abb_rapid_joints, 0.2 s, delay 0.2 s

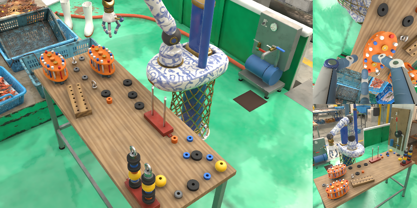R joints 22 22 -50 109 20 58 -75, 252 -367 266, 0 0 -100, 100 -9 0, 40, tips 0 -28 146, 24 14 146, -24 14 147. Torso joints 578. Base. Camera 1098 1300 1326, -44 -60 -67, -82 58 1
MoveAbsJ [22.0,22.4,-49.5,108.7,20.3,58.0,-74.9], vmax, fine, tool0;
g_MoveTo 39.6;
Set_thumb [0.0,-28.1,146.4];
Set_index [24.0,13.8,146.4];
Set_middle [-24.0,13.7,146.5];
Set_torso [577.7];
Set_base [0.0,0.0,0.0];

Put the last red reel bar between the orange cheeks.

Stop;
